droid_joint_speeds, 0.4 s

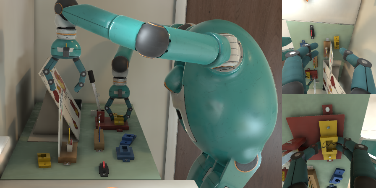R joints 78 78 -84 132 72 -69 -105, 337 -248 37, -1 -1 -100, -100 0 1, 34, tips 0 -25 145, 12 26 146, -12 26 147. L joints 100 65 -62 85 -84 101 44, 544 252 278, 1 -1 -100, 100 1 1, 56, tips 0 37 145, 12 -36 146, -12 -36 146. Torso joints 449. Base. Camera 482 1584 566, -13 -97 -22, -99 12 5

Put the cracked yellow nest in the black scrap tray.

[0.09, 0.07, 0.07, 0.07, 0.15, -0.07, -0.02, 0.85, 0.000, 0.000, 0.000, 0.000, 0.000, 0.000, 0.000, 0.000, 0.000, 0.00, 0.00, 0.00, 0.00, 0.00, 0.00, 0.00, 0.55, 0.000, 0.000, 0.000, 0.000, 0.000, 0.000, 0.000, 0.000, 0.000, 0.000, 0.000, 0.000, 0.000]
